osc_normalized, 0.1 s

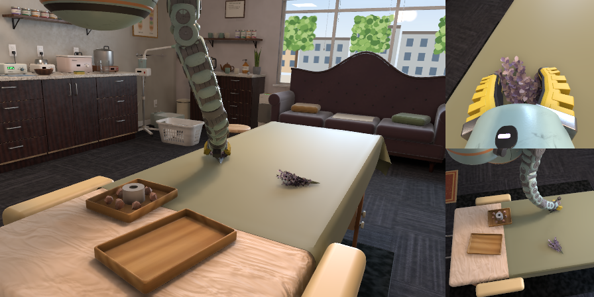R 418 208 26, 20 76 -61, 96 -26 -1, 58. Camera 70 -1108 405, 26 93 -26, 96 -26 4

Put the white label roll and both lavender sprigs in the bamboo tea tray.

[0.004, 0.000, 0.019, 0.000, 0.000, 0.000, -0.10]
